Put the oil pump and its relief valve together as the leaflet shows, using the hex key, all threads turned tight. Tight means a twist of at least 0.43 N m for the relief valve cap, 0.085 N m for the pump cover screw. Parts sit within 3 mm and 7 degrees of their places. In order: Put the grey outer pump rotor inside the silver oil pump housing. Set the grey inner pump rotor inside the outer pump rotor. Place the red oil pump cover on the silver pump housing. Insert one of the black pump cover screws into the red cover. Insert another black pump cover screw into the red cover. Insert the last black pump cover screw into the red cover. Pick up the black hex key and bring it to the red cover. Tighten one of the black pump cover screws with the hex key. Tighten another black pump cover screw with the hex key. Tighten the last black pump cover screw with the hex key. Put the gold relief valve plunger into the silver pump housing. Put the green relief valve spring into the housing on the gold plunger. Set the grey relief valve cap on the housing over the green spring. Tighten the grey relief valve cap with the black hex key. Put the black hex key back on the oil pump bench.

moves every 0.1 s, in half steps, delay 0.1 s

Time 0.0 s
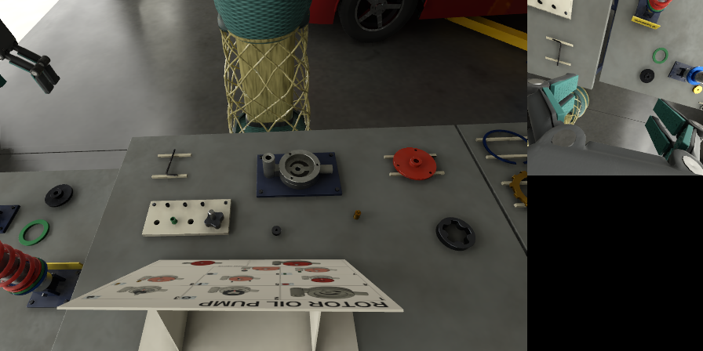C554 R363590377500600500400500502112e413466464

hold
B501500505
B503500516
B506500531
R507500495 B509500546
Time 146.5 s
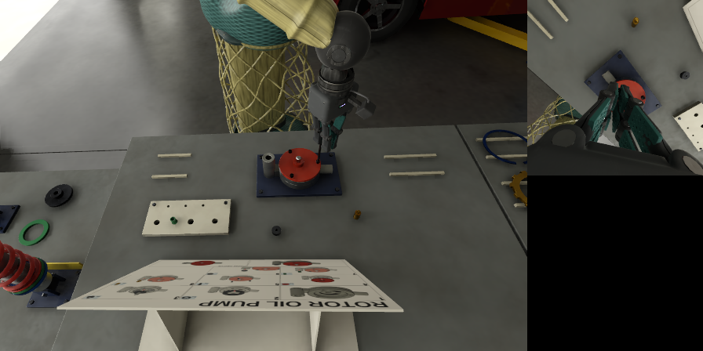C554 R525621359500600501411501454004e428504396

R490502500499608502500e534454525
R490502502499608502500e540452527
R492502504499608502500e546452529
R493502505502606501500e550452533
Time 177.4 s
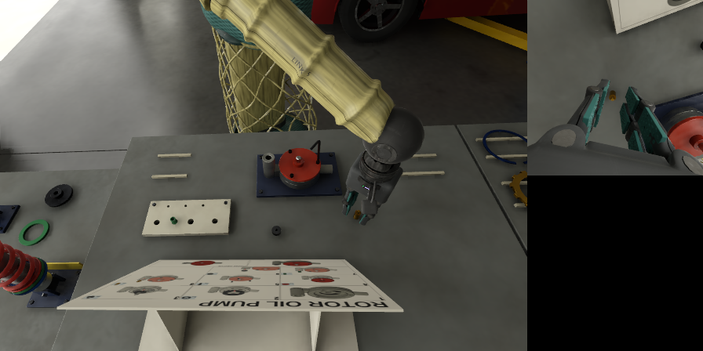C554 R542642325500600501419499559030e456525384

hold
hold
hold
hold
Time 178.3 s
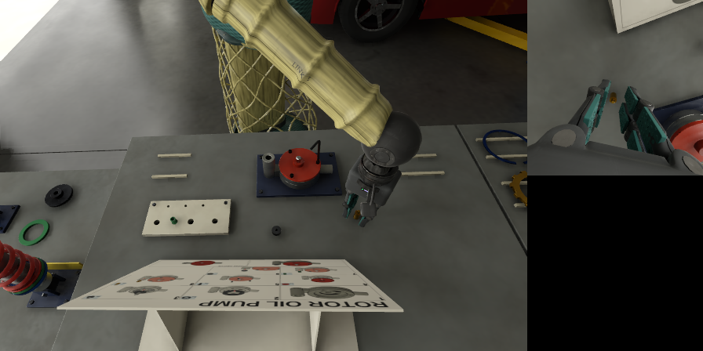C554 R542644325500600501419500559027e457526384

R500526500
R502522501
R502514501
R502506501
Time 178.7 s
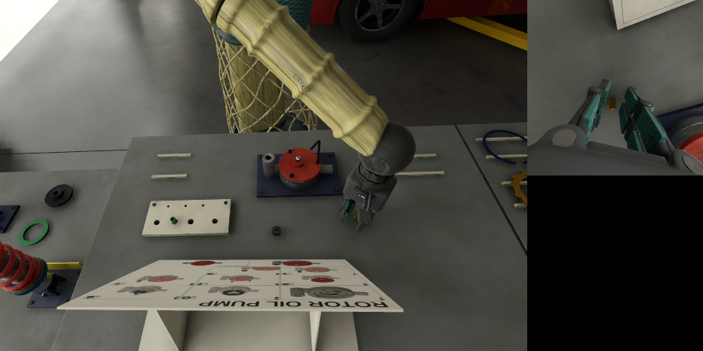C554 R542649325500600501419500559027e458528383

hold
hold
R500500500
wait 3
R502498501500500500473
hold
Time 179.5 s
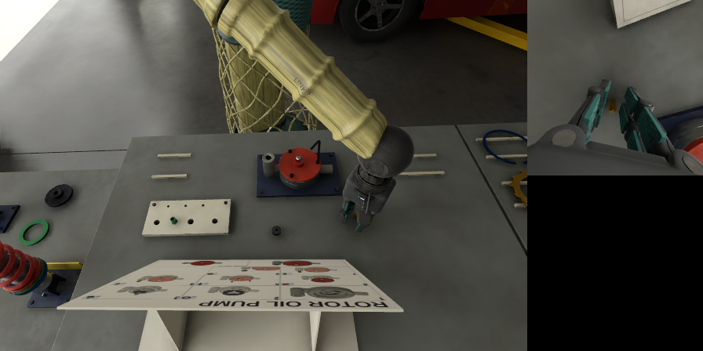C554 R542650325500600501419500559027e459529383

hold
hold
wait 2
R500498500
R500494500
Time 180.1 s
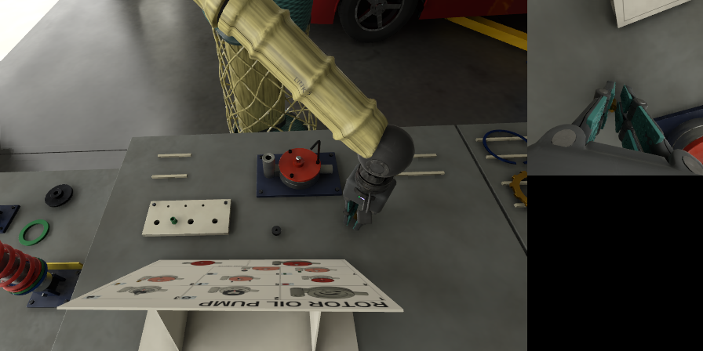C554 R542650325500600501419500559013e459529383

R500484500e494496501
R500474503e490490502
R493466502500498500500e486482504
R482460500e477476507
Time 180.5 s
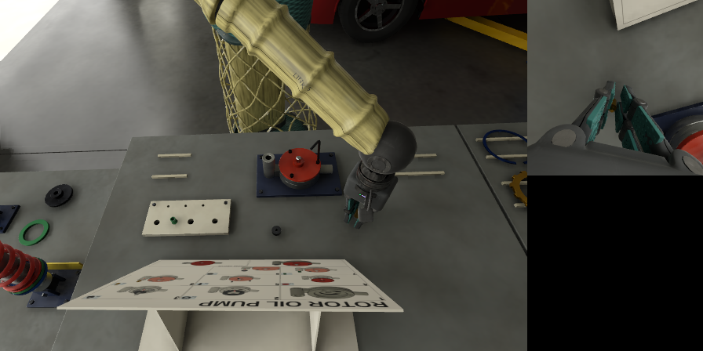C554 R542647325501600501419500559013e457527383

R462458500502498501500e460474508
R435464501502496501500e438474509
R415468506500494500500e420472513
R409472514500492500500e414470517
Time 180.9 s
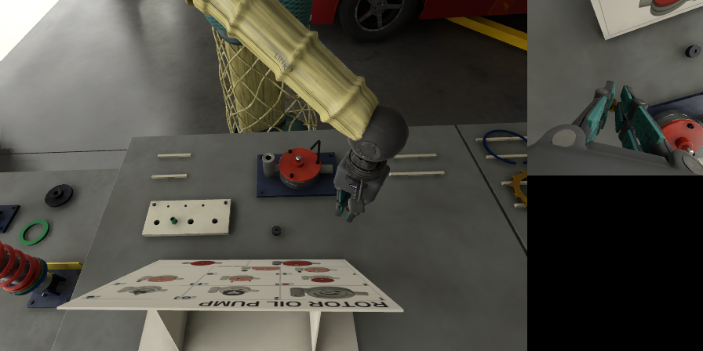C554 R534639325500600501418500557013e448521385

R411472523502492501500e416470522
R415472534502494501500e415470526
R418472544502494501500e414470530
R423474553502492501500e417470533
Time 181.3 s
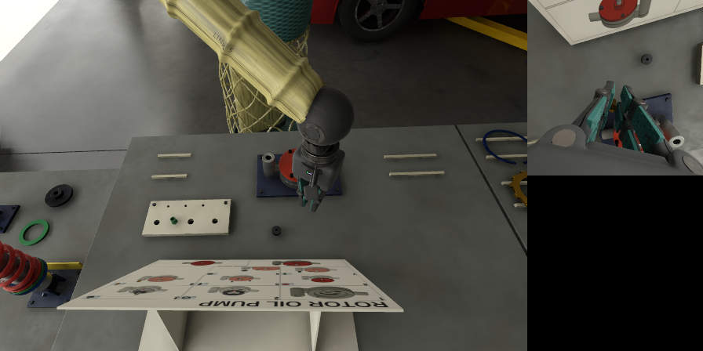C554 R514633330501600500415500553013e429515390

R433474564502492501500e421470537
R439476575502492501500e426470540
R449480579502492501500e432474540
R457488578502494501500e442482533
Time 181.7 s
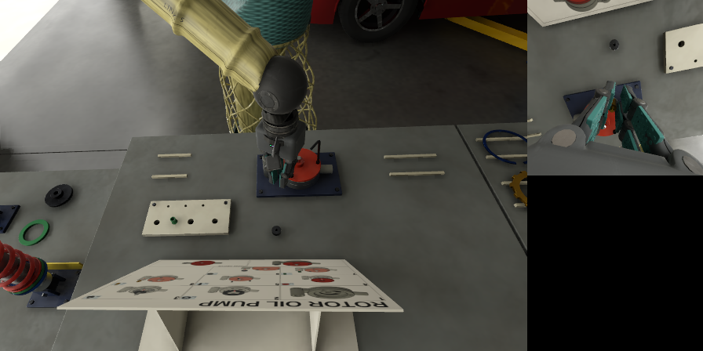C554 R498627343501600500412501547013e410508398

R471502564502496501500e460490524
R483512543e480498512
R494514523
R498510509
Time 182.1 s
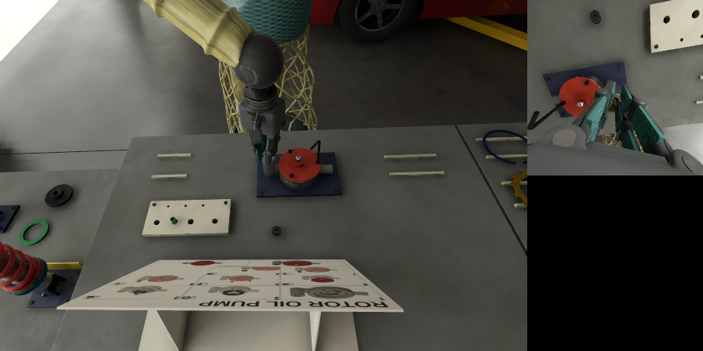C554 R491627357501600501410501545013e401505404

hold
hold
hold
R502502501
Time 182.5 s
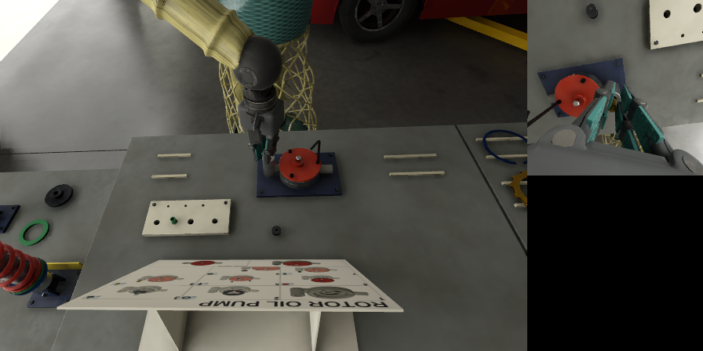C554 R491629358501600501410500545013e401506403

R502506501
R500506500500502500500
R499506502500506500500
R499504502500512500500
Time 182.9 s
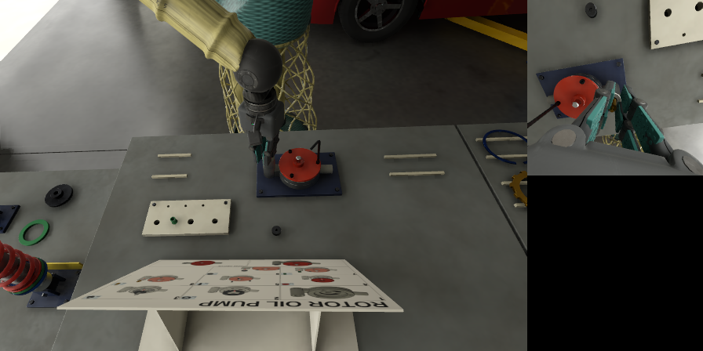C554 R491630358501600501411500546013e401506403

R500504503500516500500
R500504503500518500500
R499508502500518500500
R499512502e504504495
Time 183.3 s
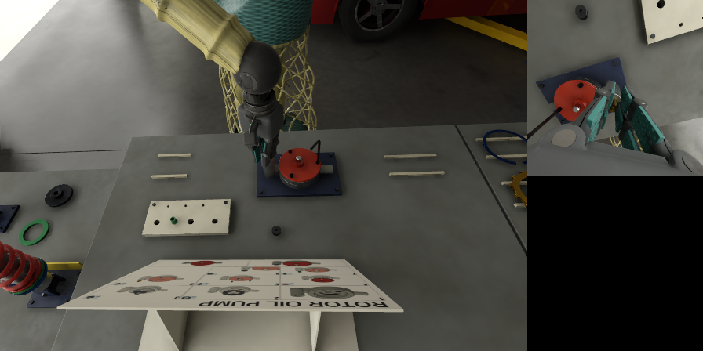C554 R490631359501600501417500556013e403505403

R499514502500504500500e499508494
R500510500e501506496
R502506501e503504497
hold
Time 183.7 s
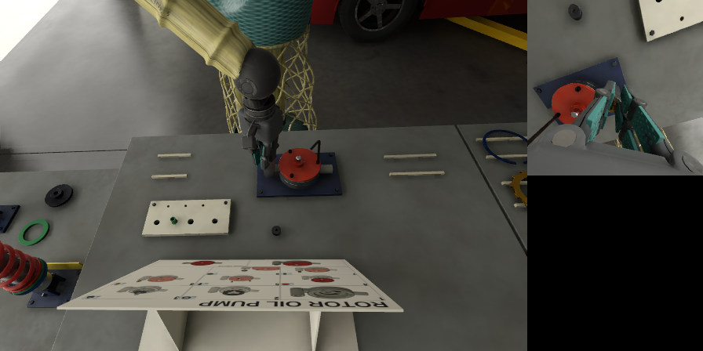C554 R490634359501600501419500559013e403505402

hold
hold
R500498500500500500519
hold
hold
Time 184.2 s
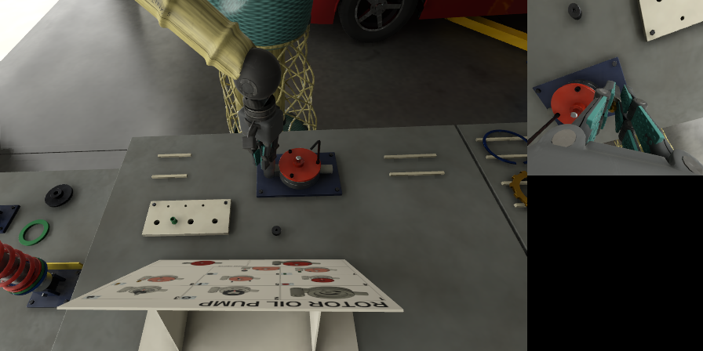C554 R490634359501600501419500559013e403506402

R502500501
R502496501
R500486500
R493476497
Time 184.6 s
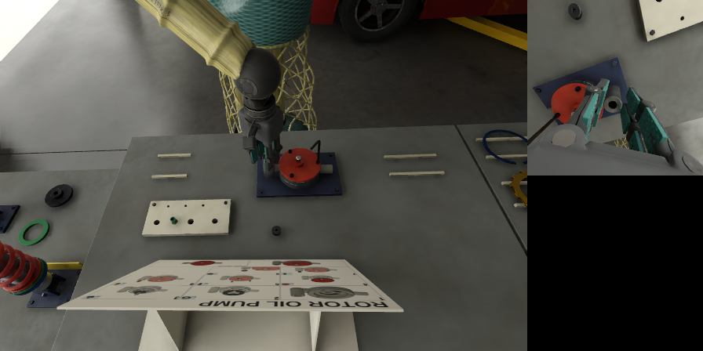C554 R490634359501600501419500559032e403505402

R479472488
R459480477e463506514
R442494466e451520512
R429508458e449526512
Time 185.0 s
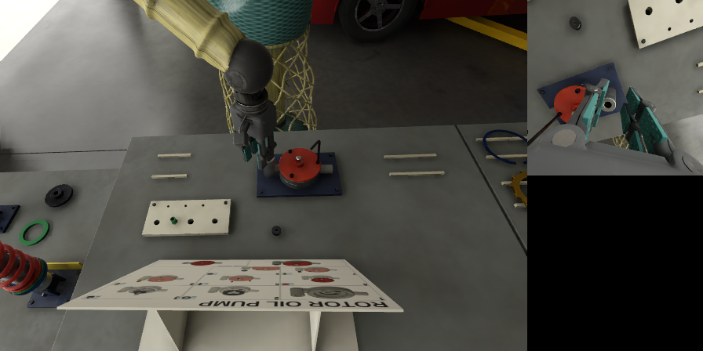C554 R487629357501600501419500559032e398505405

R423516453499498502500e450528511
R418518452e451530509
R417518453e456530510
R415520452e457532512
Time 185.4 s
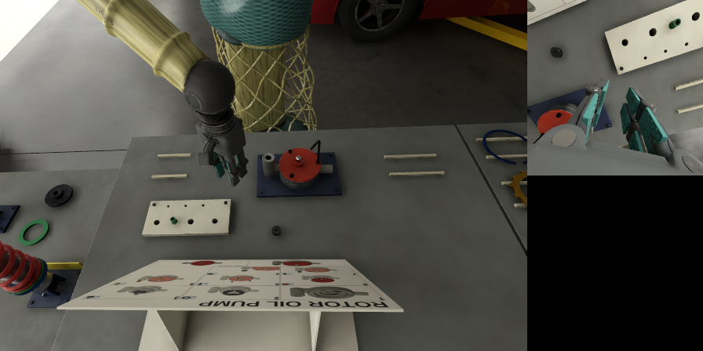C554 R469632346501600501419500558032e387511407

R418518452e461532510
R418518452e465530508
R417518453e469530506
R423520455e473532504
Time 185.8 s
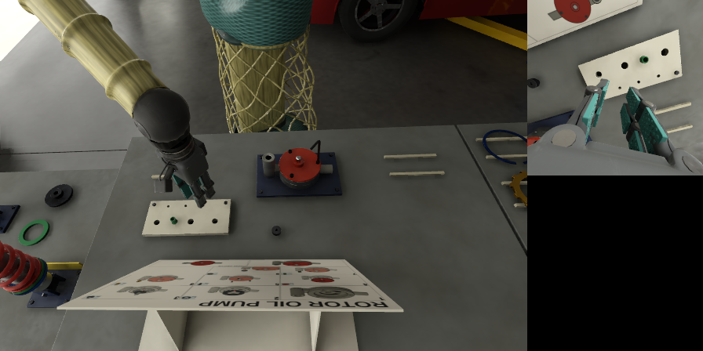C554 R450636335501600501419500558032e377519410

R430522459499498502500e480528502
R444522467e487522500
R464518478e494516498
R480514489
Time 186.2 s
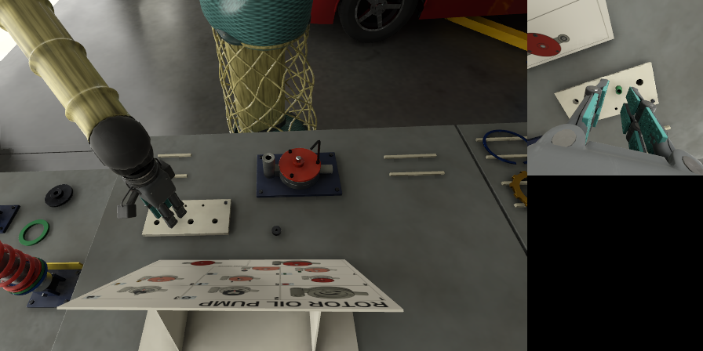C554 R434641326501600501418500557032e372525410

R494508498
hold
hold
hold
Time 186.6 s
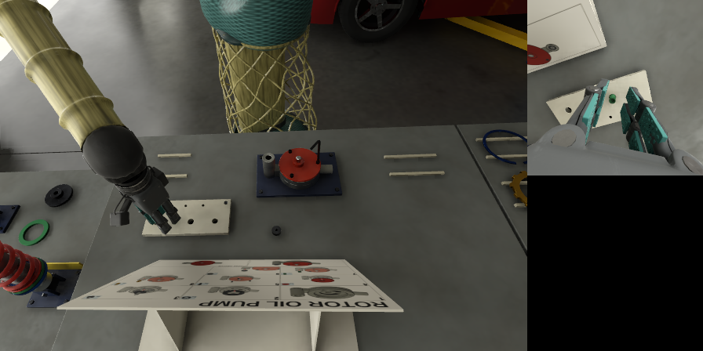C554 R431644324500600501418500557032e372527410

R502506501500500500496
R501516498
R501522498
R502522501
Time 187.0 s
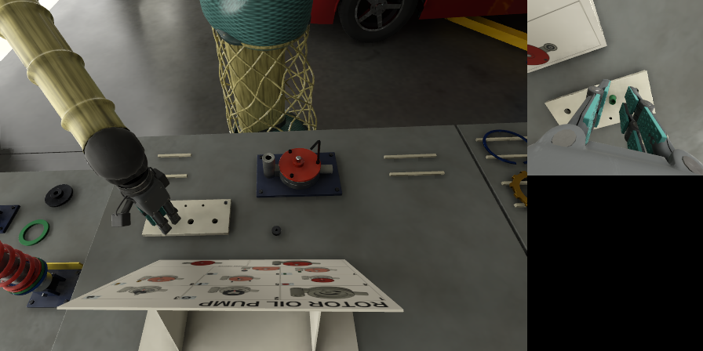C554 R432645324500600501418500557028e373527409

R500516503
R502508501
R502502501
hold
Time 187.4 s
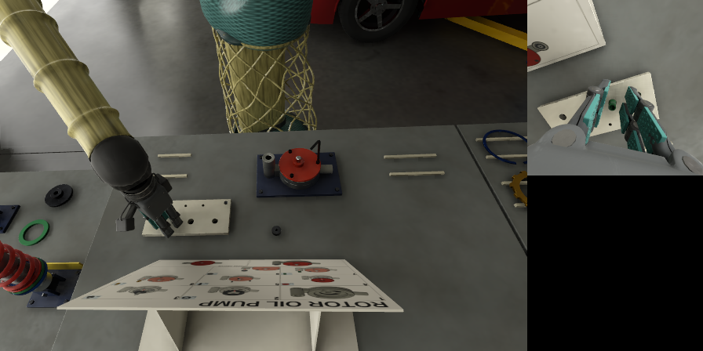C554 R432649324500600501418500558028e374528408

hold
R502498501500500500472
hold
hold
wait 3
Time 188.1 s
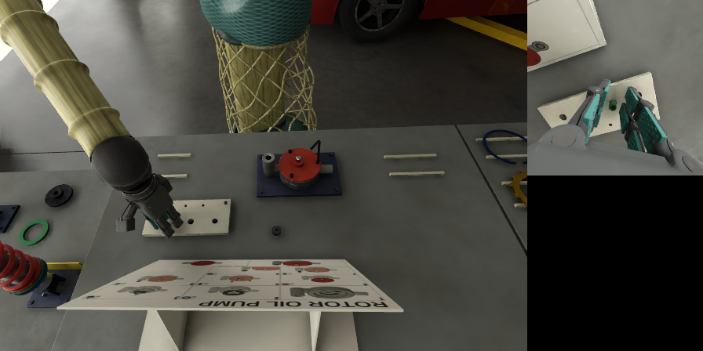C554 R432649324500600501418500558028e374528408

hold
hold
hold
R502494501
R502490501
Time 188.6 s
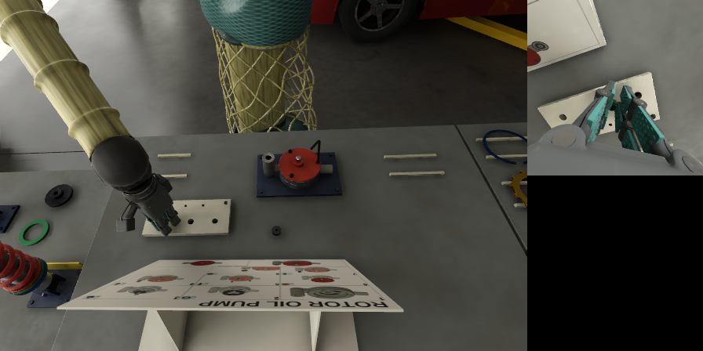C554 R432649324500600501418500558012e374528408

R502480501e492498507
R503470503e490494510
R511462506e494486511
R523458513500498500500e501480508
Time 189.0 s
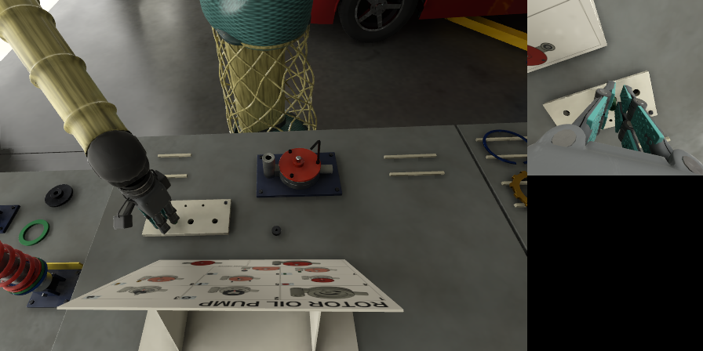C554 R432645324501600501418500558012e372527409

R545460527500496500500e509474505
R565462537500494500500e517470501
R577468545502494501500e524472496
R586472549502494501500e531468494
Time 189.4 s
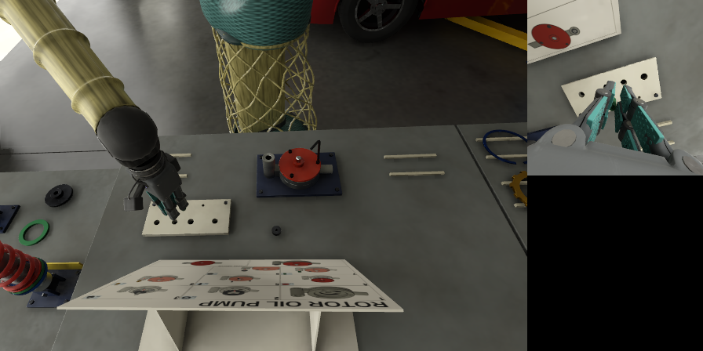C554 R441637329501600500417500555012e374522411

R589474552500492500500e535466492
R591474550501492498500e536468491
R589474552501492498500e539470490
R589474552501492498500e544470490
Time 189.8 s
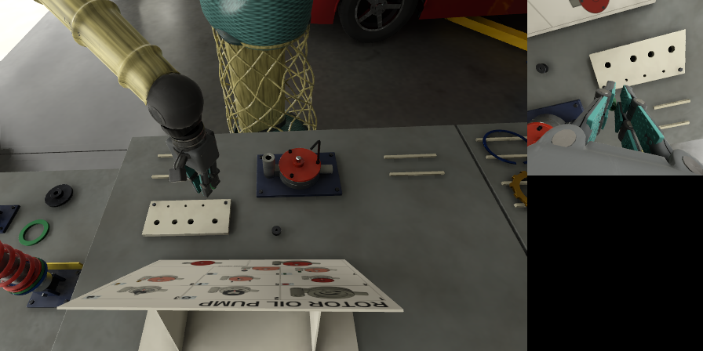C554 R460631340500600501414499551012e382514409

R588474551501492498500e546470491
R586476549501494498500e547472489
R580486547500494500500e550476486
R570498541500494500500e545484485
